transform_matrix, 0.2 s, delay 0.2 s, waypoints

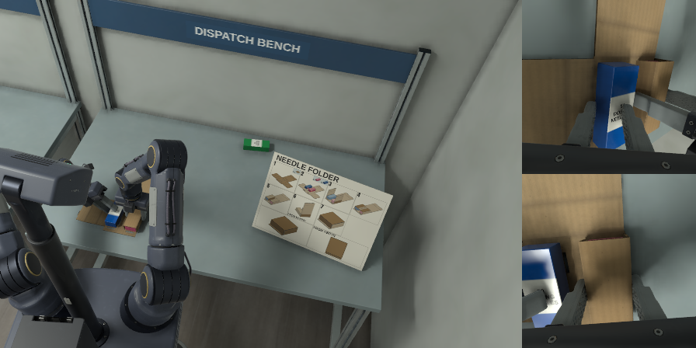R 437 -16 26, 0 3 -100, -16 -99 -3, 49. L 451 76 30, -10 -63 -77, -13 -76 64, 30. Base. Camera -514 -381 1462, 64 -4 -77, 3 -100 8
right matrix: 0.987 -0.162 0.004 0.437 -0.162 -0.986 0.026 -0.016 0.000 -0.027 -1.000 0.026; gripper: 0.049
left matrix: 0.987 -0.126 -0.102 0.451 -0.162 -0.757 -0.633 0.076 0.003 0.642 -0.767 0.030; gripper: 0.030
base: 0.000 0.000 0.000

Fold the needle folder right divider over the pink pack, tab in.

right matrix: 0.987 -0.163 0.003 0.437 -0.163 -0.986 0.024 -0.014 -0.001 -0.025 -1.000 0.021; gripper: 0.060
left matrix: 0.987 -0.124 -0.103 0.450 -0.162 -0.767 -0.621 0.075 -0.002 0.629 -0.777 0.025; gripper: 0.029
base: 0.000 0.000 0.001
